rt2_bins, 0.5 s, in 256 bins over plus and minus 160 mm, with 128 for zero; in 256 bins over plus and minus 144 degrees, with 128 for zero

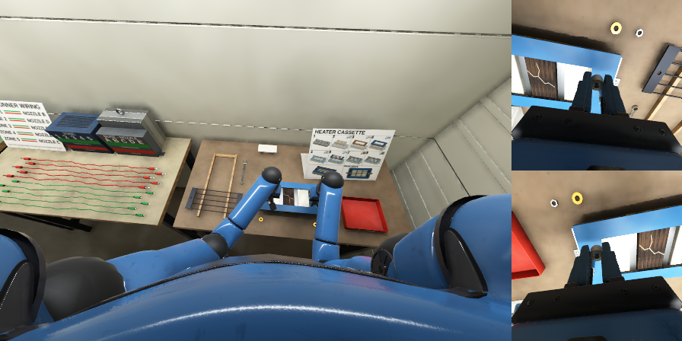R 383 -312 114, 0 -1 -100, 16 99 -1, 19. L 420 -87 115, 0 0 -100, 16 99 0, 19. Base. Camera 101 -6 896, 53 -4 -85, -7 -100 0

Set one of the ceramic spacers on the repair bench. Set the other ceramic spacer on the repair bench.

0 79 154 74 128 128 128 231 74 119 74 128 128 128 231 128 128 128
